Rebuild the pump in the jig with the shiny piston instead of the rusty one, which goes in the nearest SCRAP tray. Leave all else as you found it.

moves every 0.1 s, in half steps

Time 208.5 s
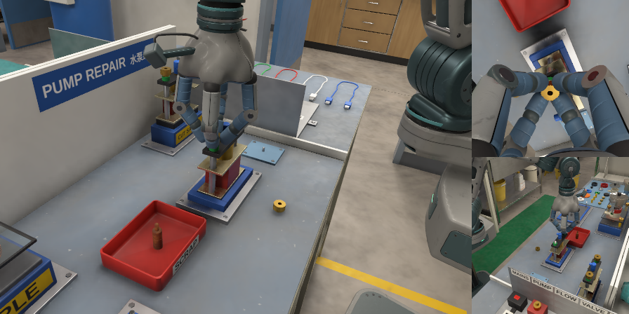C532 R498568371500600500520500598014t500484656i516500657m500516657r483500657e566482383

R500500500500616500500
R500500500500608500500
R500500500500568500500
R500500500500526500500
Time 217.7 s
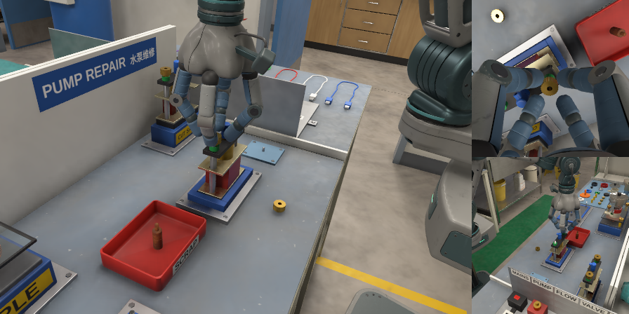C532 R498566371499600500400499506028t500476657i524500657m500524657r477500657e567483386

R500500500500380500500
R500500500500380500500
R500500500500380500500
R500498500500380500500
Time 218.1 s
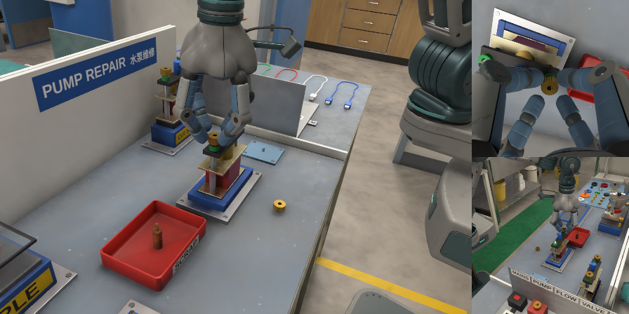C532 R498566371500600500432499427028t500476657i524500657m500524657r477500657e567484388

R502500500500380500500
R500500500500380500500
R500500500500380500500
R500500500500378500500e500510508
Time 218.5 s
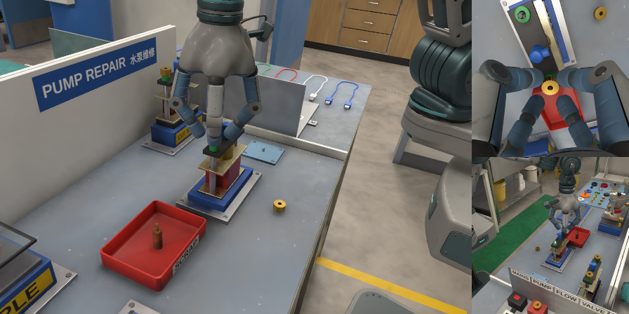C532 R498566371500600500513500401028t500476657i524500657m500524657r477500657e567485389

R500500500502380500500
R500498500500380500500
R500500498500380500500
R501504502500380500500
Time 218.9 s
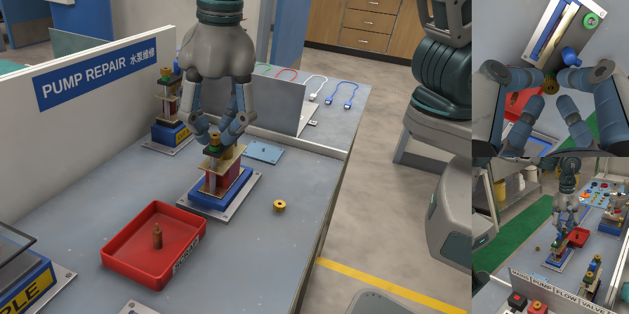C532 R499566371500600500585500447028t500476657i524500657m500524657r477500657e566486390

R501506502500386502500
R500508500500418502500
R500510500500454500500
R500506500500480500500
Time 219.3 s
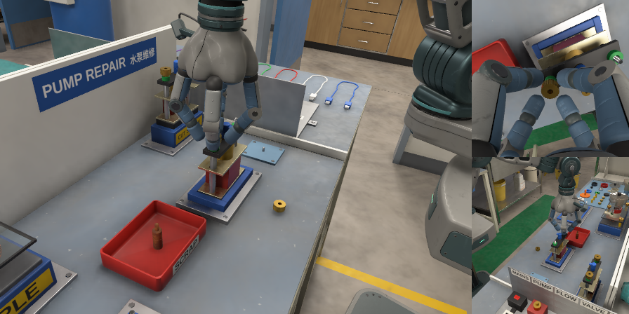C532 R499568371500600500600500496028t500476657i524500657m500524657r477500657e566487390

hold
R500500500
hold
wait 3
R500502500
